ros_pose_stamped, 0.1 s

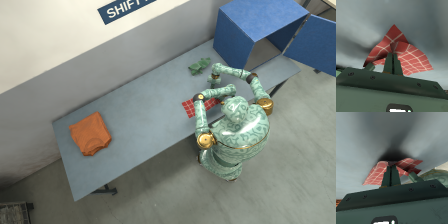R 514 -125 58, -32 36 -88, -74 -67 -1, 2. L 422 -111 56, 34 27 -90, -53 85 6, 2. Base. Camera -107 479 1547, 39 -9 -92, -47 -87 -11
right_pose: {position: {x: 0.5142, y: -0.1246, z: 0.0580}, orientation: {x: -0.885, y: 0.394, z: 0.227, w: 0.104}}
right_gripper: {position: 0.0018}
left_pose: {position: {x: 0.4223, y: -0.1115, z: 0.0556}, orientation: {x: -0.261, y: 0.939, z: 0.087, w: 0.205}}
left_gripper: {position: 0.0023}
base: {forward: 0.0000, left: 0.0000, turn_left: 0.000}

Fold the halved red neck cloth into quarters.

right_pose: {position: {x: 0.5162, y: -0.1197, z: 0.0751}, orientation: {x: -0.886, y: 0.393, z: 0.224, w: 0.104}}
right_gripper: {position: 0.0000}
left_pose: {position: {x: 0.4202, y: -0.1060, z: 0.0717}, orientation: {x: -0.262, y: 0.940, z: 0.091, w: 0.200}}
left_gripper: {position: 0.0000}
base: {forward: 0.0000, left: 0.0001, turn_left: 0.000}
